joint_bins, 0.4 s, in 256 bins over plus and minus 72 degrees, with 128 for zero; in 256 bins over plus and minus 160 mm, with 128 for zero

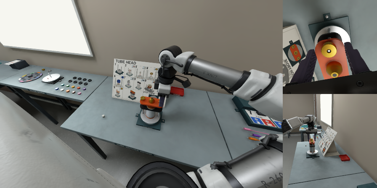R joints 51 113 -71 122 -60 93 151, 589 108 189, 0 -1 -100, -97 -25 0, 51. Torso joints 595. Base. Camera 243 40 543, 65 35 -68, 47 -88 0

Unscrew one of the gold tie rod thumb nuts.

127 125 128 129 125 130 131 88 128 128 128 128
